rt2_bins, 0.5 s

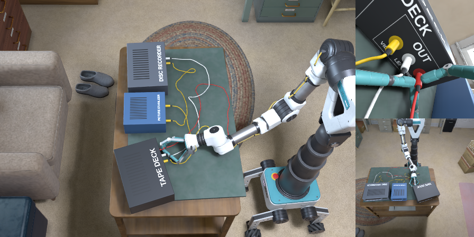R 764 -69 38, 95 2 -32, 18 -86 47, 6, tips 0 -5 164, 14 9 165, -6 2 166. Base. Camera 795 769 1785, -7 -50 -86, -99 10 2

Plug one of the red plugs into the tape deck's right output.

0 124 127 127 128 128 128 254 128 128 128 128 128 128 128 128 128 128 128 128
